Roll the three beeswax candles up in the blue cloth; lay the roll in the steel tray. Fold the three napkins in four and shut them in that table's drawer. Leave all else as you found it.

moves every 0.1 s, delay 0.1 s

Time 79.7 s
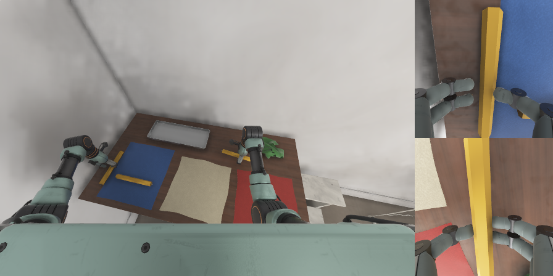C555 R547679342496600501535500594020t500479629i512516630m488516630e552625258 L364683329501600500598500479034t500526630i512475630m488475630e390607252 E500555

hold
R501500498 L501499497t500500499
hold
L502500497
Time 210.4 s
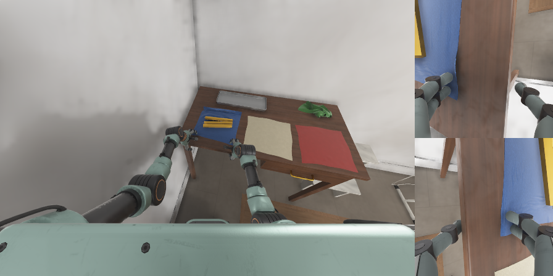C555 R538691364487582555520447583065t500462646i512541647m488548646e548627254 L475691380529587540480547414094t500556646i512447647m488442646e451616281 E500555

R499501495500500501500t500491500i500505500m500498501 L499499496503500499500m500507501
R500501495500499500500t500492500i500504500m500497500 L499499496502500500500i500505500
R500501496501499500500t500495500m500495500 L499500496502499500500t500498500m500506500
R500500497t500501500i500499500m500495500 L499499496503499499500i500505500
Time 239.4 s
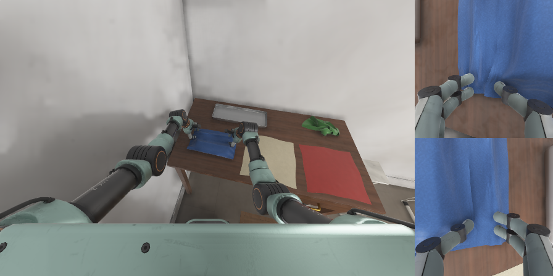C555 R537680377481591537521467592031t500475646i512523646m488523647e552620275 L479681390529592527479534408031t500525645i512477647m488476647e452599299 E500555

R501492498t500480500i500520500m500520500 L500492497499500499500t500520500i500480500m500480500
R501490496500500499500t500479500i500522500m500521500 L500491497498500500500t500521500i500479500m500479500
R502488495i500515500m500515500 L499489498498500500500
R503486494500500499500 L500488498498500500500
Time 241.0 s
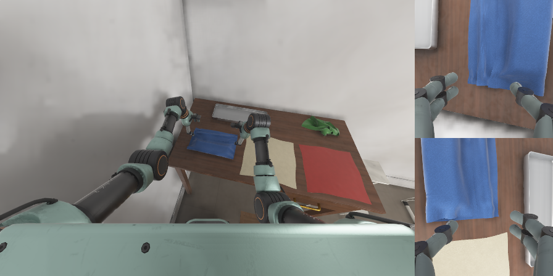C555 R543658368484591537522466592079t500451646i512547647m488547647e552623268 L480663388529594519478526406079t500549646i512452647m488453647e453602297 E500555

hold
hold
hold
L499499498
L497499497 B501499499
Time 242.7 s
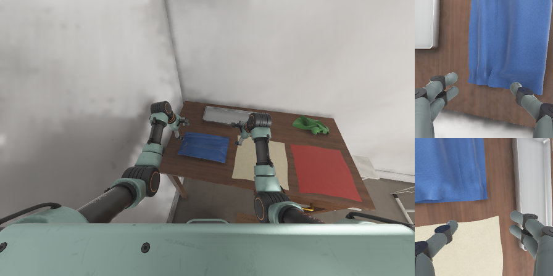C555 R543658368484591537522466592079t500451646i512547647m488547647e552623268 L461663377528594521484526405079t500549646i512452647m488453647e443614284 E500555

L477499485500498500500 B511490489
L477499484500497500500 B511489488
L477499483499497500500 B512489488
L476499483499498500500 B512488488
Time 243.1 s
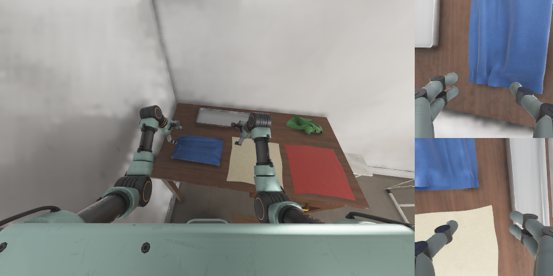C555 R543658368484591537522466592079t500451646i512547647m488547647e553623268 L452663371528594522488526404079t500549646i512452647m488453647e437618279 E500555

L476500483500498500500 B512487488
L478499481500498500500 B512487489
L479497479500497501500 B512487489
L480498481500497501500 B512487489
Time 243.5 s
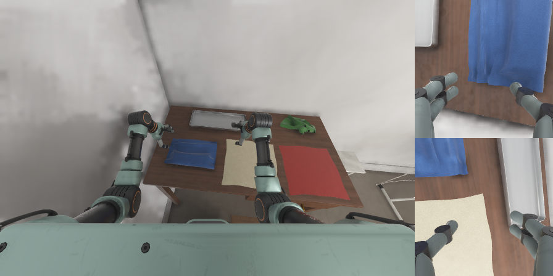C555 R545658366485592537521466592079t500451646i512547647m488547647e555623265 L441663361526594523492526404079t500549646i512452647m488453647e429622268 E500555

L480499481500498500500 B511488488
L481499481500498500500 B511489489
L482498481500498500500 B511490489
L482498481501498500500 B511490489
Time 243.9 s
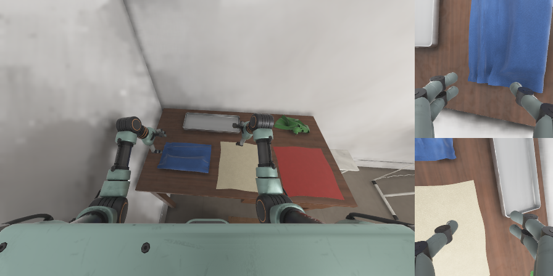C555 R546657365484591537521466592079t500451646i512547647m488547647e558624265 L434663353526594523495526403079t500549646i512452647m488453647e422623260 E500555

L484500484500498500500 B509490488
L487501487500498501500 B509490488
L490501489500498501500 B509492489
R506504503 L491502490 B508493492
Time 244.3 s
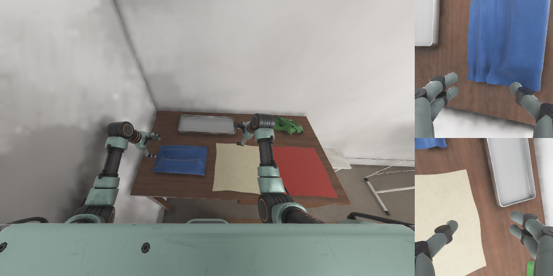C554 R549657368485591537521466592079t500451646i512547647m488547647e563624269 L429663350525593525498527404079t500549646i512452647m488453647e418622257 E500555

L490502491499499500500 B507495494
L489501490 B507496494
L491500490500499500500 B506497495
L493500491 B504497496
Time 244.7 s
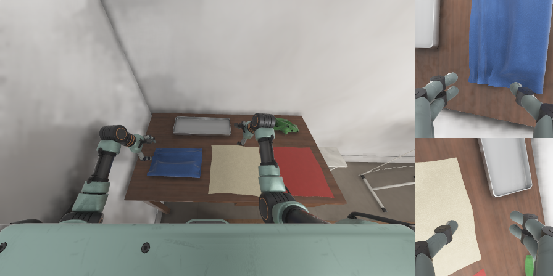C555 R549658368484592537522466592079t500451646i512547647m488547647e562624268 L424663345525594525500526403079t500549646i512452647m488453647e411620252 E500555

L496501493 B503498497
L499500496500500500500 B502498498
L500500497 B502498498
hold
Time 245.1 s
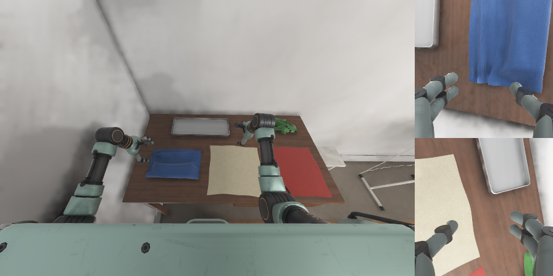C554 R549658368484591537522466592079t500451646i512547647m488547647e563624269 L422663344525594525500526403079t500549646i512452647m488453647e408620251 E500555

hold
hold
hold
R502500499 L505500498499496500500t500505500i500495500m500494500
L508500497497491500500t500513500i500486500m500486500
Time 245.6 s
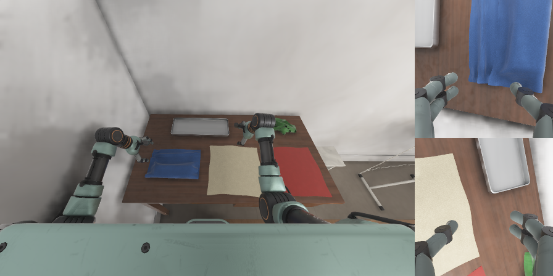C554 R549658368484592537522466592079t500451646i512547647m488547647e563624269 L422663344524594525501526403080t500549646i512452647m488452647e409620251 E500555

L510501497496489500500t500521500i500479500m500479500
L512502497496488500500t500519500i500482500m500483500
L513502496496487500500i500487499m500487499
L514502495495486500500i500493499m500493499
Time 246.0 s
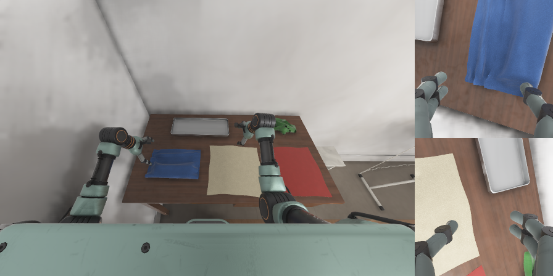C554 R549657368484592537522466592079t500451646i512547647m488547647e563624269 L426663343520595524518520404122t500571646i512431647m488431647e415623251 E500555

L513502496495486500500t500504500
L514502496495485499500t500502500
L514503496495485499500
L514503496495485500500
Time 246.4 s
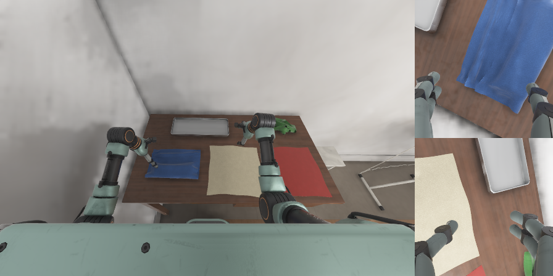C554 R549657368484592537522466592079t500451646i512547647m488547647e563624269 L432664341516597520543511410126t500575646i512426646m488426646e423625252 E500555

L514502496494485500500
L515502496494484500500
L514503496495484500500
L513503496495484500500
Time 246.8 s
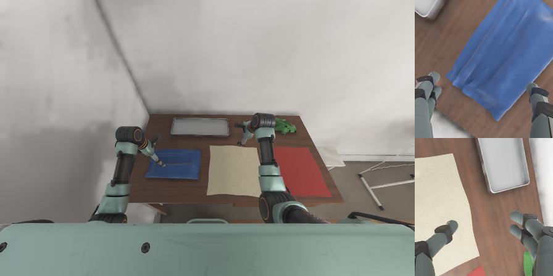C554 R549658368484592537522466592079t500451646i512547647m488547647e563624269 L437665339512598515563504422126t500575646i512426646m488426646e432627254 E500555

L512503496495485500500
L511504496495486500500
L511504496496486500500
L511504496497486501500
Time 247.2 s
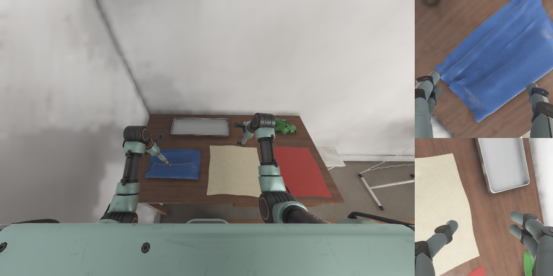C554 R549657368484592537522466592079t500451646i512547647m488547647e563624269 L441666338510599510579498439126t500575646i512426646m488426646e439628255 E500555

L510505496498487501500
L510507496498486501500
L511508496497486501500
L511508496497486502500
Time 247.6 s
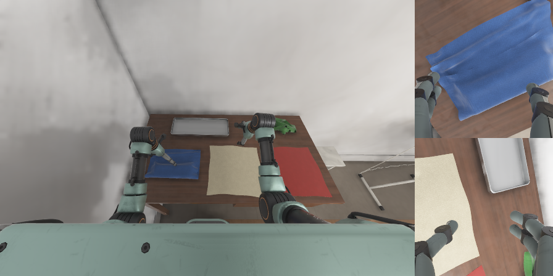C554 R549657368484591537522466592079t500451646i512547647m488547647e563624269 L444668336507599508589498455126t500575646i512426646m488426646e445629254 E500555

L510507496498486502500
L510508496498486501500
L509509496498486501500
L508509496498486501500
